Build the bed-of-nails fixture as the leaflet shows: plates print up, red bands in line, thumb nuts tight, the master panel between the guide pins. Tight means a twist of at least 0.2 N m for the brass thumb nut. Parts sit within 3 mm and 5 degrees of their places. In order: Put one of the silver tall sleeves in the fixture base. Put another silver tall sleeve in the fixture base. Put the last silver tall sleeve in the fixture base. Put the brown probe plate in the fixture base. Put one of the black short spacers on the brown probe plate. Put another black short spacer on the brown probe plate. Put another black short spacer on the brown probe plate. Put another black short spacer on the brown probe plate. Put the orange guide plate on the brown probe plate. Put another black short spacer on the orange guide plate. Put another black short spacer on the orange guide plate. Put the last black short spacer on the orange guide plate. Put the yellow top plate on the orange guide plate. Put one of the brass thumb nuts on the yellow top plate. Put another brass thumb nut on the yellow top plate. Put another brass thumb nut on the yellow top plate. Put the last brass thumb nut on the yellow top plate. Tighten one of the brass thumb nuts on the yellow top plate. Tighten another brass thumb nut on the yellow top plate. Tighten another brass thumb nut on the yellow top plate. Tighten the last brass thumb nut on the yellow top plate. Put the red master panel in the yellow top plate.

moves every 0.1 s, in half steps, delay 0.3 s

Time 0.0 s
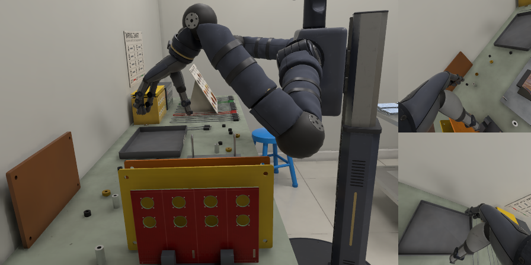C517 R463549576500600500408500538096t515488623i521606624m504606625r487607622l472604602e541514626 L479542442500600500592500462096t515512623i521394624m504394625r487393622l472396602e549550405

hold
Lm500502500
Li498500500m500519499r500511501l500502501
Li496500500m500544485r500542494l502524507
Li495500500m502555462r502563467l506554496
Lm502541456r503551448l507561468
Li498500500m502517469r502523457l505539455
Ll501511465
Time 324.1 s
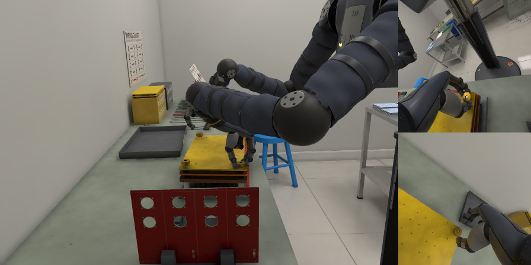C517 R497578531500600500401500514034t515522625i524571625m506572625r490540566l479539560e588558563 L525585457501600500409501459015t517470624i525439626m506440625r490460559l479460553e542536385

Lt494470487i498520492m501511494
R499498498
Lt491470487i496519493r500498499
R505492498 Lt495484495i498510497m500506497r500499500
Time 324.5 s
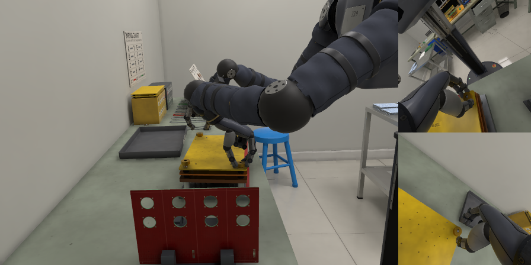C517 R497578531500600500401500514034t515522625i524571625m506572625r490540566l479539560e588558563 L525585457501600501401501489014t522469624i523437626m505443624r490459557l478459551e538532391

R517482499 Lt501500500i501500500m501500500r500501500
R541474504500498500500e521492523 Lt500501500i501499500m500499500
R573472507500494500500e548488538 L500498496t500502500i500497500m500498500
R592472509500490500500 L500484496t499503500i500496500m500497500
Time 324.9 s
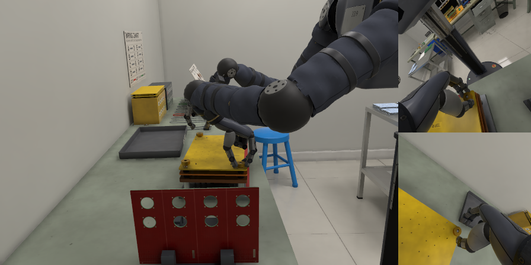C517 R498577531500600500401500514034t515522625i524571625m506572625r490540566l479539560e588558563 L525585457501600501401501490015t522469624i524438626m505442625r490458556l478458551e538532391

R598476509499490498500 L500464496t498508500i500492500m500491500r500500502l500501501e486470489
R587482507499492498500 L498456495t495507500m501489499r500501503l501503503e483460486
R562488505500494500500 L492464492500496500500t494504501m501492500r500501507l501502505
R535494504 L486476484500482500500t495501500i499499499m501497500l500501503
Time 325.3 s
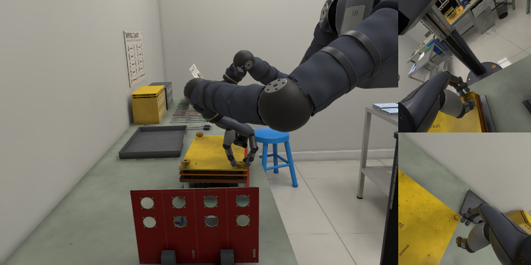C517 R514571532500600500400500509034t515522625i524571625m506572625r490540566l479539560e597556570 L525582456501600500401501490022t523472624i524434626m505438625r490459556l478458551e538532391

L479482472500464500500l500500502
R502500499 L476486465500450500500t498500500r500500502l500500502
L476490467500444500500t499500500r500500502
L480490470500444500500r500500502
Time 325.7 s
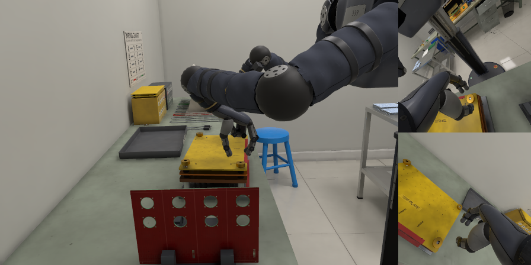C517 R526569533499600500400499506034t515522625i524571625m506572625r490540566l479539560e609553577 L523575454500600500402500480035t517478624i524428625m506428625r490460563l478461555e536526387

L481490471500444500500l501500502
L481492473500444500500
L480494474500446500500
L479494472500446500500l500500501
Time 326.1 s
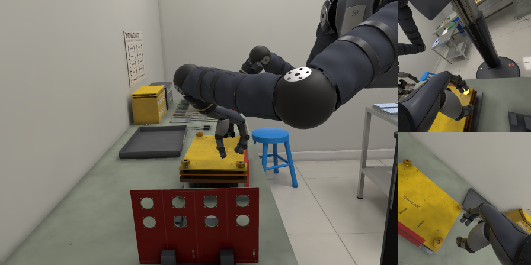C517 R526569533500600500400500506034t515522625i524571625m506572625r490540566l479539560e609553577 L517573446500600500419500442035t515478624i524428625m506428625r490460565l478461557e541526375

L481494471500444500500
L481494471500444500500
L481494471500444500500
L478492470500446500500
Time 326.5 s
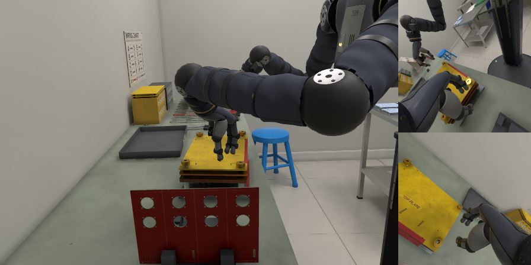C517 R526569533500600500400500506034t515522625i524571625m506572625r490540566l479539560e609553577 L513571440501600500450500413035t515478624i524428625m506428625r490460566l479461559e548526364

L477492469500448500500
L478494470500454500500
L483496477501468502500
L489496485501482502500
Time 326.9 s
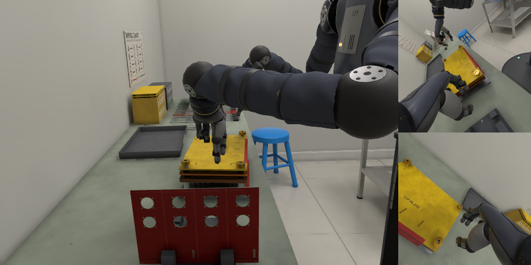C517 R526569533500600500400500506034t515522625i524571625m506572625r490540566l479539560e609553577 L508570434501600500490500400035t515478624i524428625m506428625r490460566l479461559e555524355

hold
hold
hold
hold
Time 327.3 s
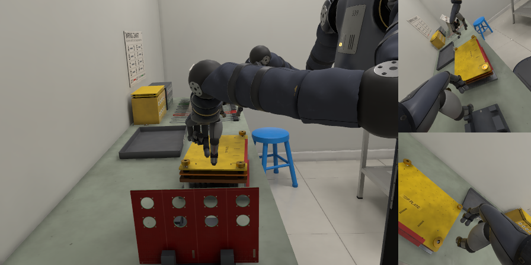C517 R526569533500600500400500506034t515522625i524571625m506572625r490540566l479539560e609553577 L505569429500600501512501401035t515478624i524428625m506428625r490460566l479461559e560522350

hold
L502500499
R501500502
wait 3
B500500496
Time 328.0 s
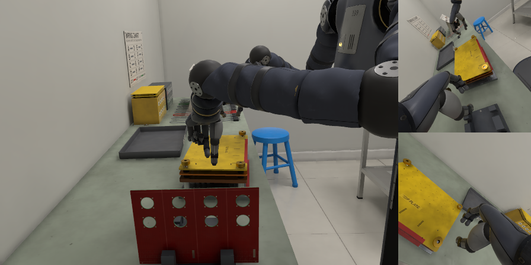C517 R526569534500600500400500506034t515522625i524571625m506572625r490540566l479539560e609553577 L505569429500600501511500401035t515478624i524428625m506428625r490460566l479461559e560522349

B500500486
B500500470
R501500502 L502500504 B500500455
R502500504 L501500506 B500500444
B500500436
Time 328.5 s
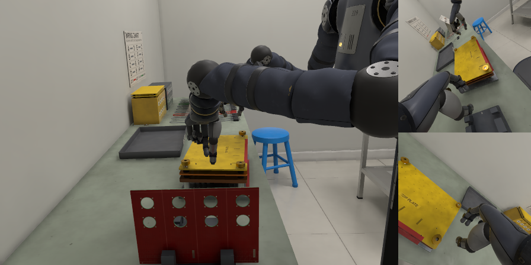C517 R528569536500600500400500509034t515522625i524571625m506572625r490540566l479539560e611552577 L504569433500600501509501400035t515478624i524428625m506428625r490460566l479461559e558522350

R503500501 B500500431
B500500430
B500500433
B500500440
